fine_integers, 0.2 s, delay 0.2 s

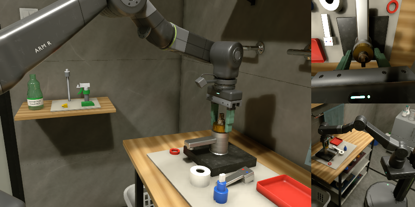R 715 -322 131, 0 0 -100, 56 83 0, 58. Camera -60 -506 410, 85 46 -26, 48 -88 1
71514,-32227,13120,-9248,-29991,-24,5752

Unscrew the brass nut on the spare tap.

71429,-32236,13277,-15355,-27423,45,5752
